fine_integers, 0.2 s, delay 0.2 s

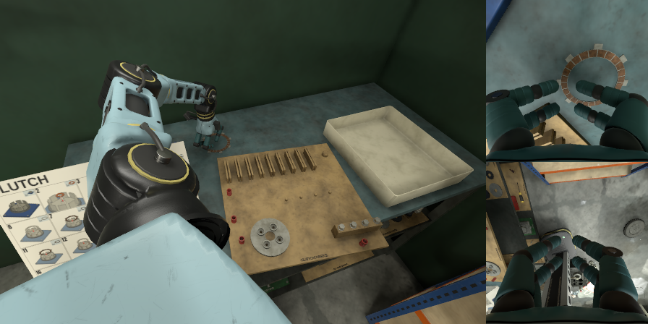R 434 -259 274, 0 0 -100, -30 -96 0, 15, tips 19 -16 131, 19 15 131, -19 16 131, -19 -16 131. L 316 672 30, 0 0 -100, 82 57 0, 20, tips 19 18 109, 19 -18 109, -19 -18 109, -19 18 109. Base. Head 58 49. Camera 94 68 648, 34 56 -75, 85 -52 0
43380,-25850,27366,31038,-4708,51,1474,1861,-1557,13064,1857,1538,13099,-1857,1576,13071,-1857,-1564,13070,31553,67152,3030,-14578,-27814,8,1955,1863,1813,10920,1857,-1762,10907,-1857,-1768,10921,-1857,1795,10882,0,0,0,10204,8498

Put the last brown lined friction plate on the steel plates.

43370,-25854,27368,31044,-4709,49,1474,1861,-1559,13042,1857,1524,13093,-1857,1577,13073,-1857,-1533,13026,31479,67102,1735,-14571,-27816,-14,1987,1864,1851,10922,1857,-1787,10922,-1857,-1756,10913,-1857,1768,10908,2,-2,-1,10186,8496
